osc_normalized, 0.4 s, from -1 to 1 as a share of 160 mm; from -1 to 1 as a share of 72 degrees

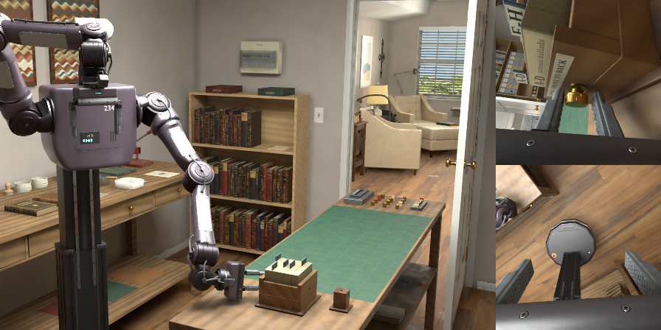R 430 -113 1416, 0 0 -100, 0 -100 0, 110. L 523 389 906, 25 96 -14, 12 -18 -98, 33. Base. Camera 2050 -682 1650, -82 54 -19, 55 84 1

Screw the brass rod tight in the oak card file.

[-0.001, 0.004, 0.001, 0.000, 0.000, 0.000, -1.00, -0.013, -0.004, 0.004, -0.418, -0.229, 0.012, 0.39, 0.000, 0.000, 0.000]
